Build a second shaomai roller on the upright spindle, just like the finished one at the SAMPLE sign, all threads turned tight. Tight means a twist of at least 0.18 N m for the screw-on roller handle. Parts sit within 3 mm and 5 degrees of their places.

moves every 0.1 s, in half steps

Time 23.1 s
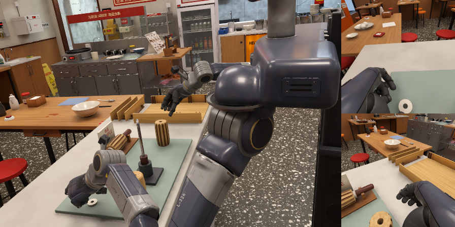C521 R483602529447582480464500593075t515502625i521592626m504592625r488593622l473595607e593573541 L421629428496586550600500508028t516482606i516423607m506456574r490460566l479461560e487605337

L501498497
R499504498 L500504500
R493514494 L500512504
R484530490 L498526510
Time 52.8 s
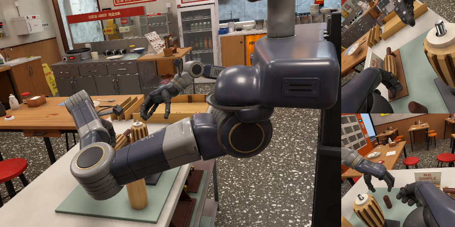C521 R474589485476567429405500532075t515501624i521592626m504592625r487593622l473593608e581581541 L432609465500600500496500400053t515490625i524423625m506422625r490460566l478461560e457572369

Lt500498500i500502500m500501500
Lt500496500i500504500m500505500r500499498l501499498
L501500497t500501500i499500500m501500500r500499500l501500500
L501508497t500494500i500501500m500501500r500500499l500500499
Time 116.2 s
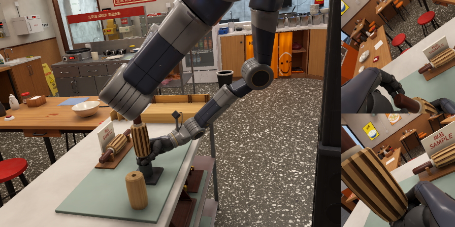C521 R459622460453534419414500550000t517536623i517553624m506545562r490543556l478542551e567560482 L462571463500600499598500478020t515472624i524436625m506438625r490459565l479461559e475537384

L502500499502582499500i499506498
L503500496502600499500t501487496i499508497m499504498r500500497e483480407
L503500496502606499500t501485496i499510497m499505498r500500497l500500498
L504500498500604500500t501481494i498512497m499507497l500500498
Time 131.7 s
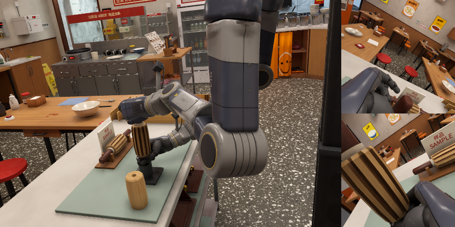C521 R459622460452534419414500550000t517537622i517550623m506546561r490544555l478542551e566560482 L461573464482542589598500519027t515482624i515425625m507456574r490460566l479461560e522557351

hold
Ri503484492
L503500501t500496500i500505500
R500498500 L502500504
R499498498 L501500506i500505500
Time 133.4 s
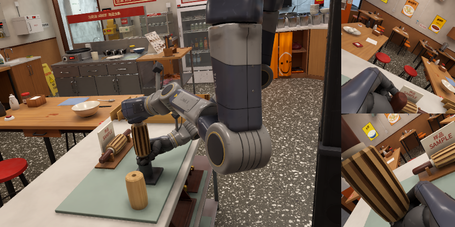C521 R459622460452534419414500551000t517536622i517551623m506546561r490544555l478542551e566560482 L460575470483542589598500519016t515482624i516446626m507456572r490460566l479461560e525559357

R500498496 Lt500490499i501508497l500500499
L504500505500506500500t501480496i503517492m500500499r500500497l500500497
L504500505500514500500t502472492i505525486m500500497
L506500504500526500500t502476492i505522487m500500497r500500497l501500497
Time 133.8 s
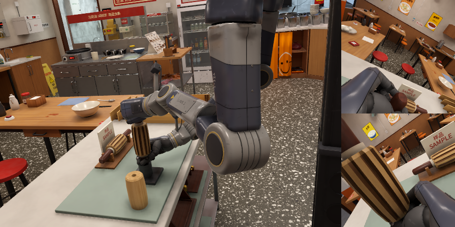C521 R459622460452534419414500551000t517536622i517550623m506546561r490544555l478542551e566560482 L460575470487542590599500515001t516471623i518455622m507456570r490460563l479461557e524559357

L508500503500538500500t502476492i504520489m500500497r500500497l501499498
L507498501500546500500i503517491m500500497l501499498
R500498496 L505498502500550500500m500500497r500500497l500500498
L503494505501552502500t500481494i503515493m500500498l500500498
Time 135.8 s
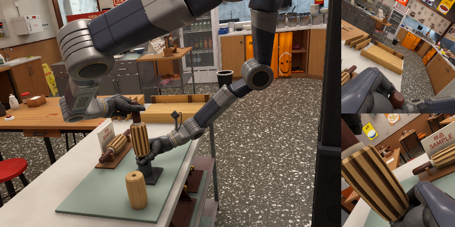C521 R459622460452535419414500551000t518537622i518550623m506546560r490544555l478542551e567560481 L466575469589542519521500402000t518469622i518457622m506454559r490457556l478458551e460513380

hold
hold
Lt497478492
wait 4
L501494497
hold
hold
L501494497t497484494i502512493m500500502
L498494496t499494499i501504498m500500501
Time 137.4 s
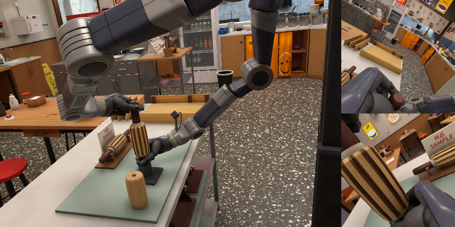C521 R459622460453535419414500550000t518537622i518550623m506546560r490544555l478542551e567560482 L465574468589542518519500402003t518472623i518454622m506454561r490457556l478458551e460512381

L497498495t499513501i498477502m500500502r500502504l501502503
L497498495t498521501i498467502m500501506r500501504l500501503
L497498495i498464501m500502506r500502507l501502505
L497496495t498509500i499482500m500501508r500500504l500501503
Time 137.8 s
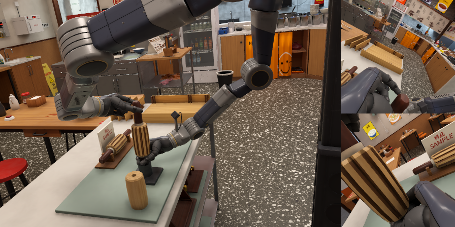C521 R459623460453535419414500550000t517537622i518550623m506546560r490544555l478542551e567560482 L464574467589542517519500402036t516490624i515422625m506456566r490459560l478460554e460512381

L497496495t499500500i500495500m500500506r500500504
L496494495t499496500i500502501m500500506r500500502l500500502
L491488495r500500502
L484482494r500500502
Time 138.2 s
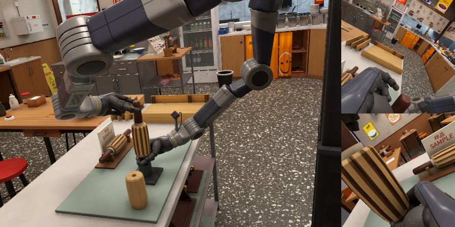C521 R459623460453535419414500550000t517537622i518550623m506546560r490544555l478542551e567560482 L462573467589542517519500402038t515489624i515417625m506456573r490459564l478461558e460511381

L476474491m500500501l501500502
L470466488498496501500r500501501
L476466473495482504500
L489472459494470507500
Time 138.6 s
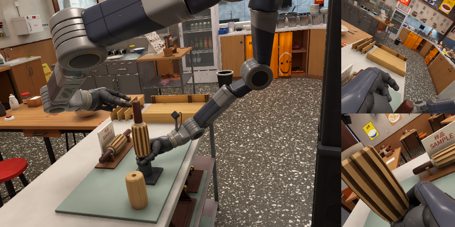C521 R459623460453535419413500550000t517537622i518550623m506546560r490544555l478542551e567560482 L456567464587544522525498403036t515488624i515418625m506456574r490460566l479461559e458506376

L496474444492460511500
L501474440491454513500
L502474439491454513500
L504476443490454511500
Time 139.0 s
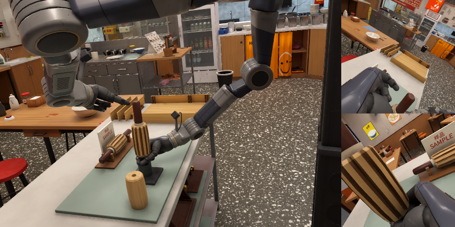C521 R459623460453535419414500550000t517537622i518550623m506546560r490544555l478542551e567560482 L454562454574552542551496414036t515488624i515418625m506456574r490460566l479461559e461495348

L505476445490452511500
L505474445488452512500
L505474445488454512500
L505476445490456511500
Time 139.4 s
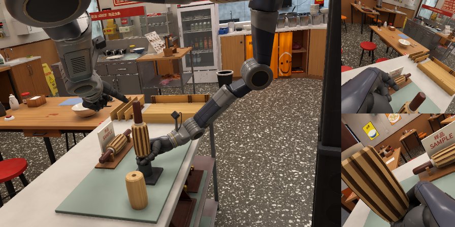C521 R459623460453535419414500550000t517537622i518550623m506546560r490544555l478542551e566560482 L453557441547564562582496442036t515488624i515418625m506456574r490460566l479461559e470484330

L503478450492458511500
L505482458492462511500
L503486470493472508500
L503490483495484504500
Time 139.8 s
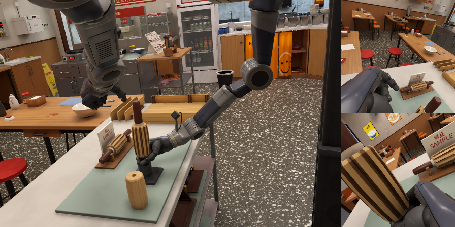C521 R459623460453535419414500550000t517537622i518550623m506546560r490544555l478542551e566560482 L453553432523570567595499468036t515488624i515418625m506456574r490460566l479461559e478480321

L503496492
hold
L502500499500500500500
hold
Rt499519492i501488494
Rt499507498i500496499m500500501
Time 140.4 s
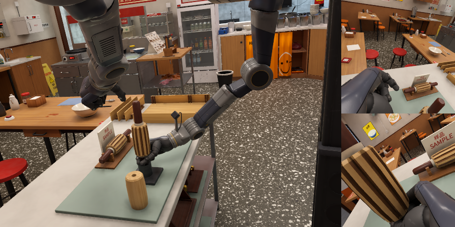C521 R459623460453535419414500550000t517537622i518550623m506546560r490544555l478542551e566560482 L453553431521571567596500470036t515488624i515418625m506456574r490460566l479461559e478480321

R502496499t500499500i500501500
R504496500t500498500i500502500
R505496502t500498500i500502500
Rt500497500i500503500
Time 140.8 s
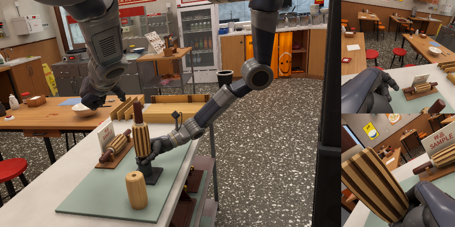C521 R459622460453534419414500550002t517533623i518554624m506546561r490544556l478542551e567560482 L453553430521571567596500470036t515488624i515418625m506456574r490460566l479461559e478480321

R504498505t499486501i499518501m500501504r500498504l501498502
R505498506t498476501i498526501m500499505r500499503l500499503
R505498506t499481501i498524501m500497508r500498507l501498506
R504498505t499491501i498513500m500499506r500499504l500500504
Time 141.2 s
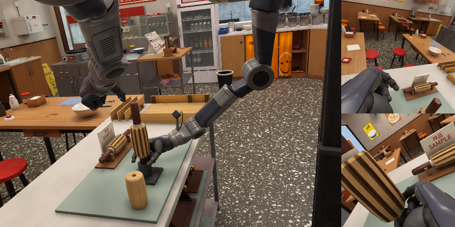C521 R460622461453534419414500550033t516513624i516578625m506545567r490542560l478540554e567560482 L453553430521571567596500470036t515488624i515418625m506456574r490460566l479461559e478480321

R504500505m500500506r500500504l500500502
R505500506m500500505r500500502l500500502
R507498510r500500502
R509496515r500500502
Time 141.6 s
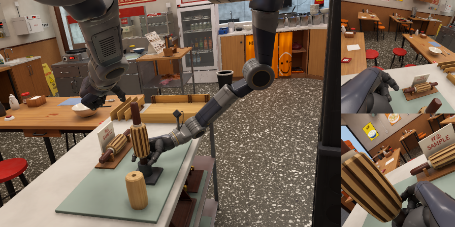C521 R461622462453534419414500550036t515512625i515582625m506544574r490541564l478540558e568560482 L453553430521571567595500470036t515488624i515418625m506456574r490460566l479461559e478480321

R516494525r500500502l500500501
R528492540r500499501
R535486552502500499500r500499501
R536468554506500495500l501499501
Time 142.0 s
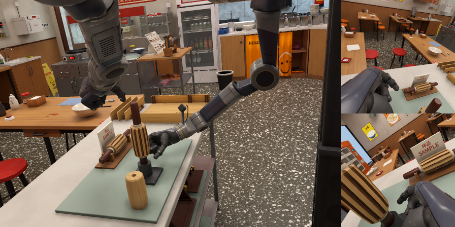C521 R466620472453536420414500551036t515512625i515582625m506544574r490540566l478540559e573561480 L453553431521571567595500470036t515488624i515418625m506456574r490460566l479461559e478480321

R532452549512498492500
R527440543517498490500
R525434539523500487500
R521442535521500488500
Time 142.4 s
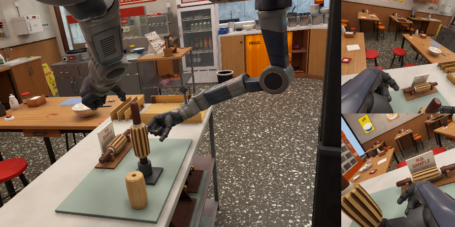C521 R472608482456551426414500551036t515512625i515582625m506544574r490540566l479539560e579561468 L453553430521571567595500470036t515488624i515418625m506456574r490460566l479461559e478480321

R516458524514500491500
R510476513508500494500
R505490506
hold
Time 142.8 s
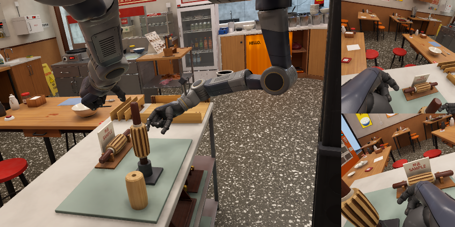C521 R473604484458556429414500551036t515512625i515582625m506544574r490540566l479539560e579561464 L453553431521571567595500470036t515488624i515418625m506456574r490460566l479461559e478480321

hold
hold
hold
hold
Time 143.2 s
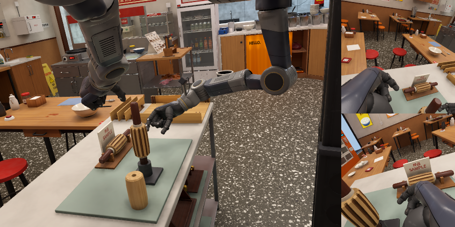C521 R473604484458556429414500551036t515512625i515582625m506544574r490540566l479539560e579561464 L453553430521571567595500470036t515488624i515418625m506456574r490460566l479461559e478480321

hold
hold
hold
hold
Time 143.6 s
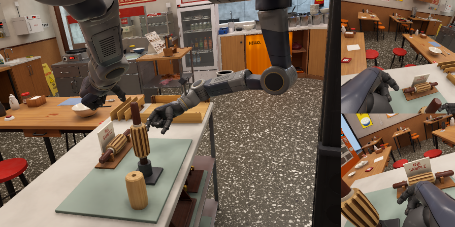C521 R473604484458556429414500551036t515512625i515582625m506544574r490540566l479539560e579561464 L453553430521571567595500470036t515488624i515418625m506456574r490460566l479461559e478480321

done
